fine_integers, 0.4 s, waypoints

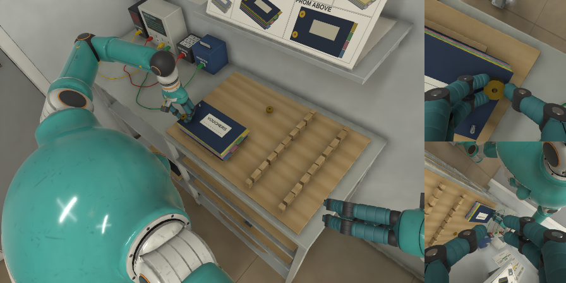R 287 -368 364, -14 79 -60, -65 39 66, 19, tips 0 -19 145, 12 18 146, -12 18 147. L 363 223 72, 0 0 -100, -41 91 0, 15, tips 0 18 145, 12 -15 146, -12 -13 146. Base. Camera 94 -389 786, 30 51 -81, 72 -67 -16
28750,-36835,36359,-10087,24474,12958,1941,0,-1888,14522,1151,1768,14634,-1152,1757,14682,36311,22300,7202,-6590,30690,-19,1452,0,1763,14487,1151,-1467,14598,-1152,-1330,14574,0,0,0

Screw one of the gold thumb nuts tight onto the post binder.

28748,-36872,36369,-10087,24472,12959,1950,0,-1984,14567,1152,1742,14627,-1152,1752,14681,36215,22085,7313,-11370,29264,-120,1587,0,1956,14508,1151,-1611,14604,-1151,-1510,14604,3,7,3
